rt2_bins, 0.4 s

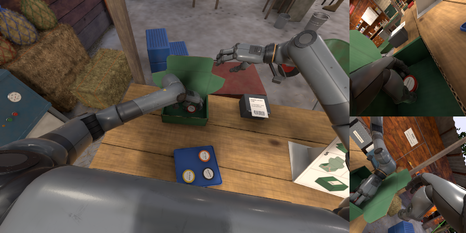R 617 -130 260, 36 45 -82, -2 88 47, 58, tips 17 9 123, 27 84 125, 6 84 124, -13 40 67. L 547 -18 23, 5 0 -100, -31 95 -1, 56, tips 17 -11 124, 27 -83 125, 6 -83 125, -13 -40 67. Base. Head 9 59. Camera 117 10 635, 51 8 -86, 15 -99 0

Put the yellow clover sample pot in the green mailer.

0 128 128 128 128 128 128 100 128 128 128 128 128 128 128 128 128 128 128 128 128 128 153 128 128 128 104 128 129 128 128 127 128 128 128 128 128 128 128 128 128 128 128 128
